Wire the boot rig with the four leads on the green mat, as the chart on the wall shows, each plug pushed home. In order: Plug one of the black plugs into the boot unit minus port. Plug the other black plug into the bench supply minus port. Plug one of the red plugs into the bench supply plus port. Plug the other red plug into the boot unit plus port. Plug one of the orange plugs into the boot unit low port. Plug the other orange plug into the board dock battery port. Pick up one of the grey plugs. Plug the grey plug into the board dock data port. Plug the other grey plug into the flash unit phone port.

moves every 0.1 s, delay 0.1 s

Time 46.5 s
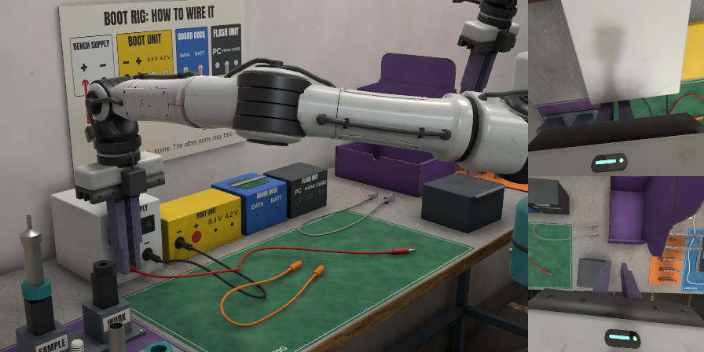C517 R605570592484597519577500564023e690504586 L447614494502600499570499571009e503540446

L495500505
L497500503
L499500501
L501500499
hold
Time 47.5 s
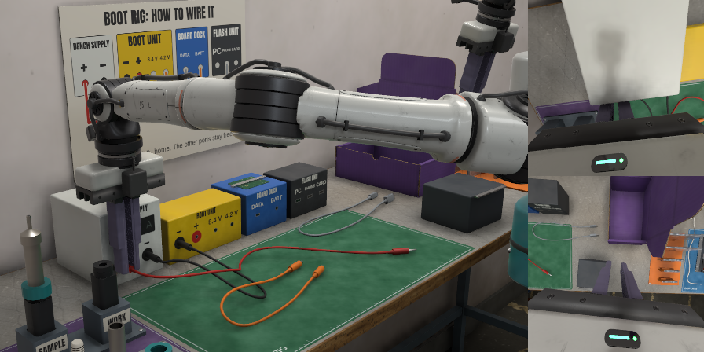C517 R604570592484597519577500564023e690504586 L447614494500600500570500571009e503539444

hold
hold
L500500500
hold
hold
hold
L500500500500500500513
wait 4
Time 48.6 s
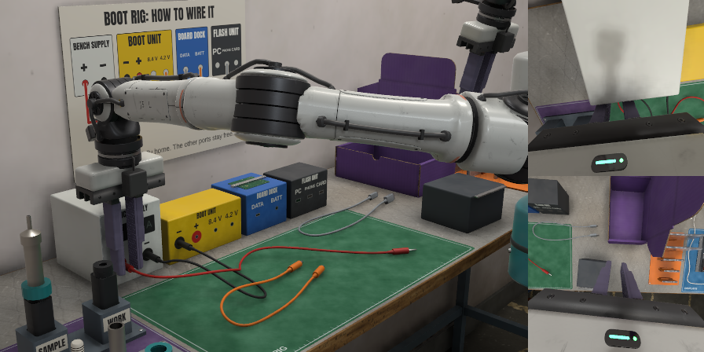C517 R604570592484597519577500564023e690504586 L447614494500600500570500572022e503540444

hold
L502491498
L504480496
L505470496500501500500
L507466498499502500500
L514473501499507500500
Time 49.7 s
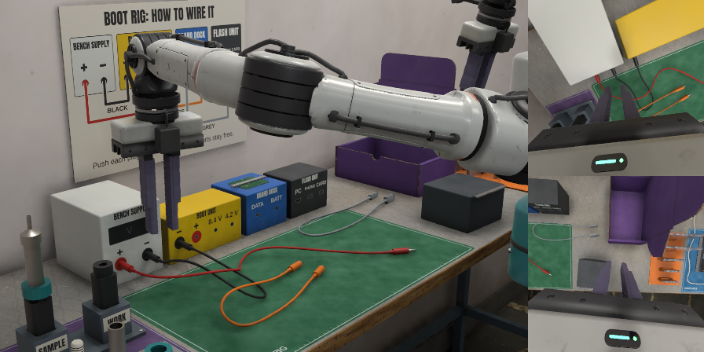C517 R604570592484597519577500564023e690504586 L464598497499600500588501548022e505534434

L559500517500532498500
L560500518500533499500e501495501
L560500518500533499500
L560500518500532499500
L560501518499532498500
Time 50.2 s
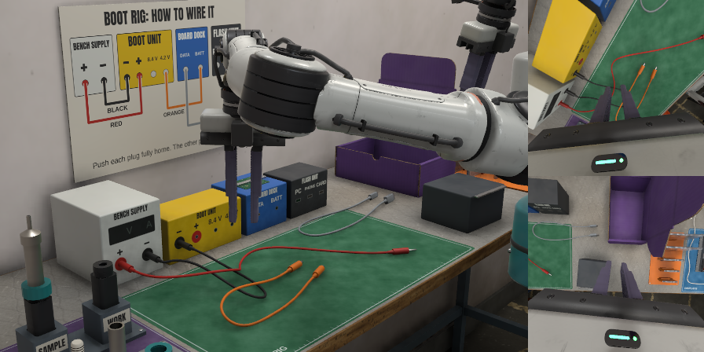C517 R604570592484597519577500564023e690504586 L496598507499600500599501489022e506533432

L559501518499533498500
L559500519500533499500e499488526
L560500518500532499500e501486531
L560500518500532499500e502487536
L559501518500532498500e504489540
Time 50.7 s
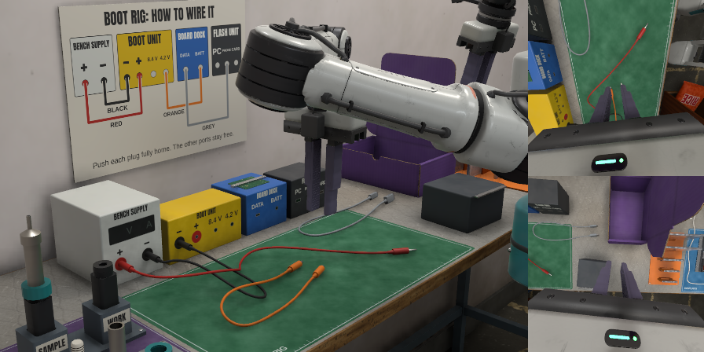C517 R604570592484597519577500564023e690504586 L528598516499600500575501434022e505527445

L556502517500530498500e507491543
L551504516500527499500e509494543
L540513513501522499500e507500535
L528523509501515499500e505505527
L515525505500508499500
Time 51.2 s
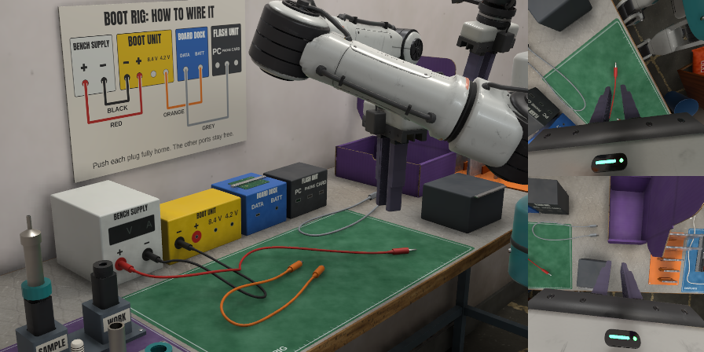C517 R605570592484597519577500564023e690504586 L556601525499600500532500405022e509523467

L506521502500503499500
L501512501
hold
L500500500
hold
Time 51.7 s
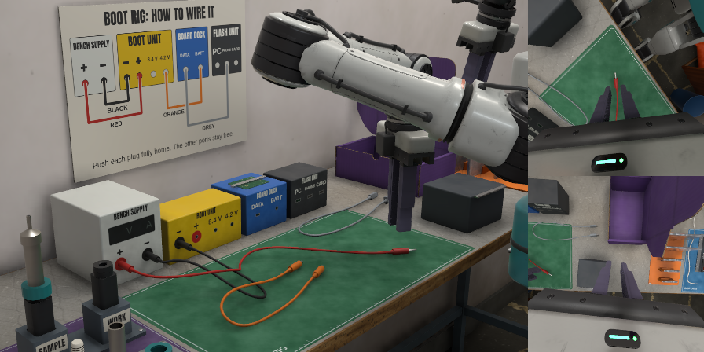C517 R604570592484597519577500564023e690504586 L559609526500600500525500403022e509526473

L500501500
L500506500500502500500
L500512499500503500500
L500519499500503500500
L500523499500503500500
L500521499
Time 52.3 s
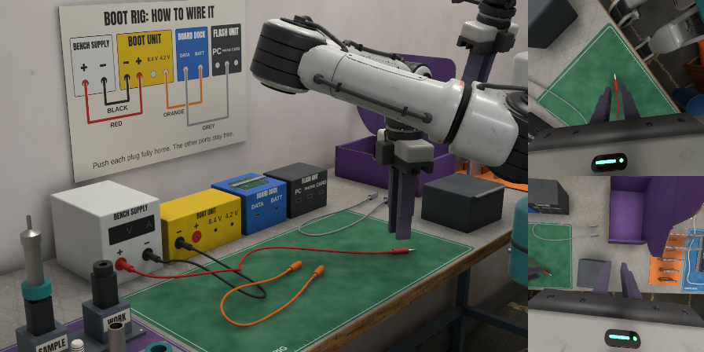C517 R604570592484597519577500564023e690504586 L559614526500600500521500402022e509529474

L500517500500501500477
L500509500
L500503500
hold
hold
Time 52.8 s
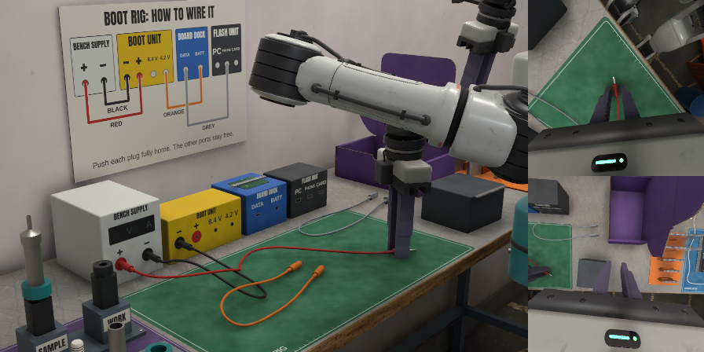C517 R604570592484597519577500564023e690504586 L560622526500600500519500402022e508533475

hold
hold
hold
L499485500
L498471500500498500500e501483491
L492466499500493500500e500481485
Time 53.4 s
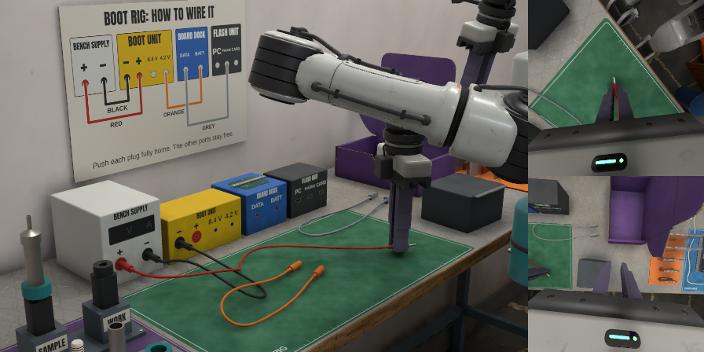C517 R604570592484597519577500564023e690504586 L559617526500600500520500402009e508532474

L483469498500487500500
L469481497500477500500
L457494496500467500500
L449500496499461500500e493504468
L445500495499458500500e496503471
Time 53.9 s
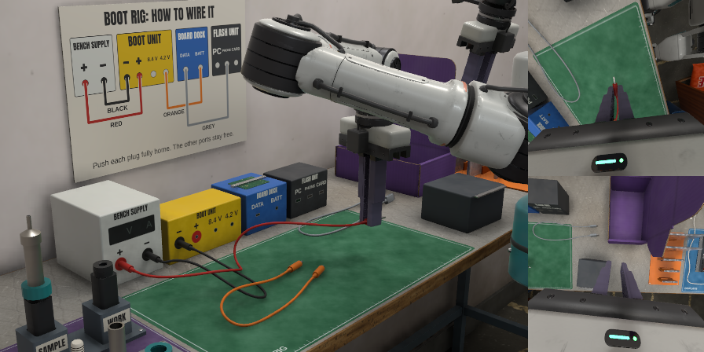C517 R604570592484597519577500564023e690504586 L544607524501600500558500419009e506527462

L444500495500457501500e497504473
L444500495500456501500e498504478
L444500495500457501500
L444500495500457501500
L444501495499457501500
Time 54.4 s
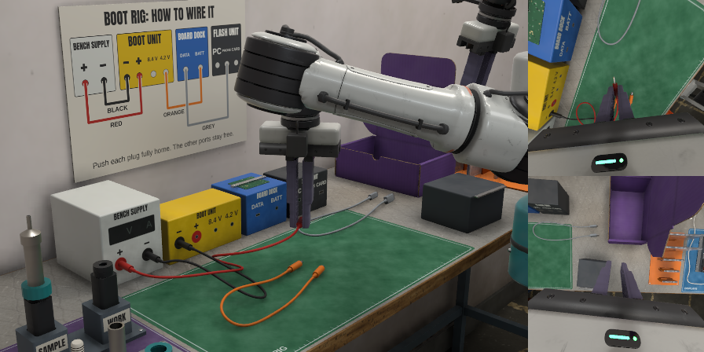C517 R604570592484597519577500564023e690504586 L513607521501600500599499488009e504530448

L444501495499457501500
L446501495500459501500e500500500
L450502495500462501500
L461507497500470501500
L473515499500479501500
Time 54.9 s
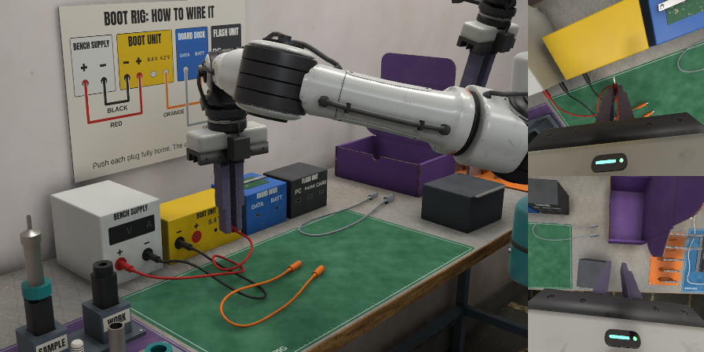C517 R604570592484597519577500564023e690504586 L484608518501600500580499560009e504532446

L486517500500489501500
L495514500
L499508500
L500502500501500501500
hold
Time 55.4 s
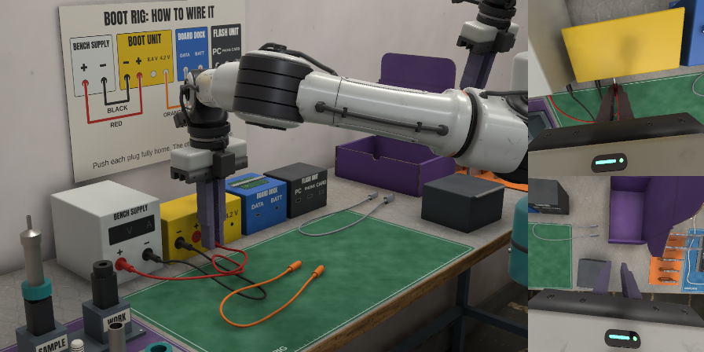C517 R604570592484597519577500564023e690504586 L479614518500600500570500571009e503535448

L500500500500500500500
hold
hold
L499499501
L497499503
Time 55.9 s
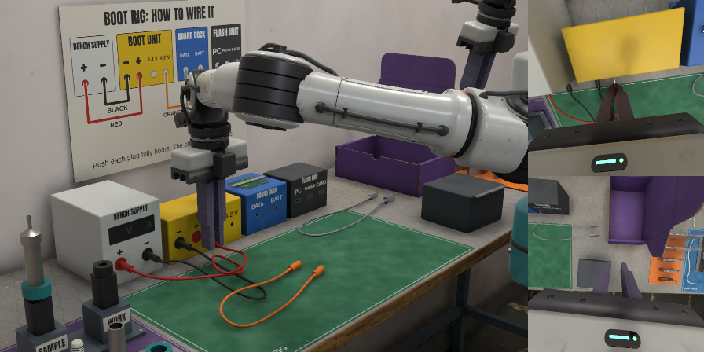C517 R604570592484597519577500564023e690504586 L479614518500600500570500571009e503535448

L495500506
L493500508
L492500509
L492500509
L490500510
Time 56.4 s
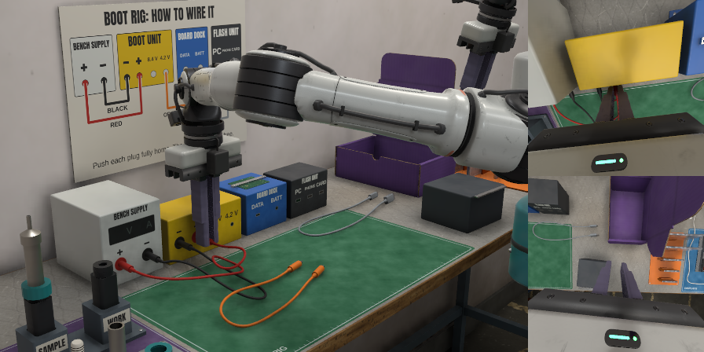C517 R605570592484597519577500564023e690504586 L476614521501600499570500571009e503536452

L491500509
L491500509502500502500e501497506
hold
L495500505
L496500504
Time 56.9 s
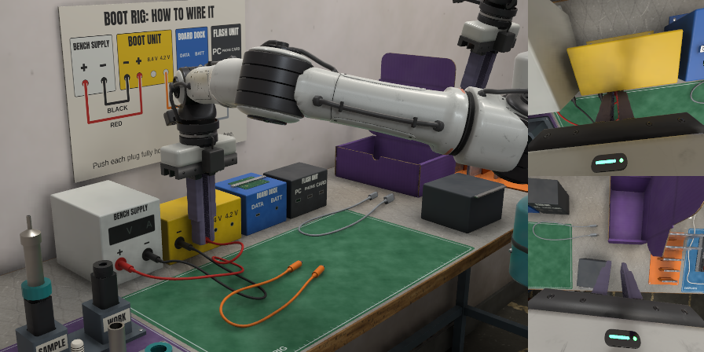C517 R605570592484597519577500564023e690504586 L474614522501600498570500571009e504535456

L499500501
L501500499
hold
hold
hold
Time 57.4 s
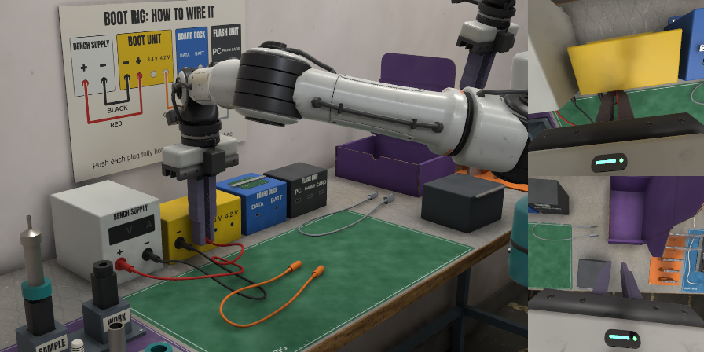C517 R604570592484597519577500564023e690504586 L474614522500600500570500571009e503535453

L501500499500500500513
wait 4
L500500500
hold
hold
L501491499
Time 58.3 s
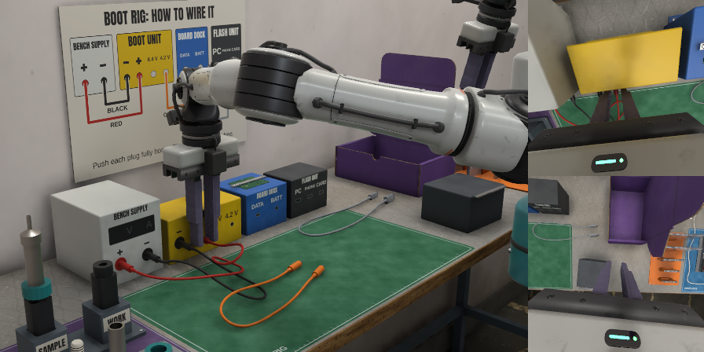C517 R604570592484597519577500564023e690504586 L475614522500600500570500571022e503535453

L503481497
L504471496500501500500
L506466496500504500500
L513472495500512500500e503488491
L522483494500522499500e502492488
